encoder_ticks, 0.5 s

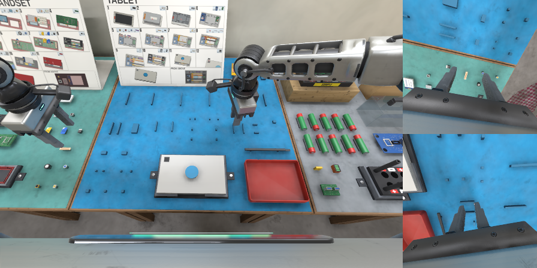R joints 80 27 -105 87 -98 70 -37, 460 -111 53, 0 0 -100, 99 16 0, 23. L joints 74 79 -90 111 81 -76 122, 367 377 112, 0 0 -100, -100 1 0, 60. Torso joints 463. Base. Head 0 58. Camera 109 0 519, 53 0 -85, 0 -100 0
2963,2358,848,3039,935,2845,1630,23,2885,2949,1024,3312,2970,1181,3440,60,463,0,0,2048,2048,2708

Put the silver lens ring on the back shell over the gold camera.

2962,2362,855,2989,953,2845,1555,23,2885,2949,1024,3312,2969,1181,3440,60,463,0,0,2048,2048,2707
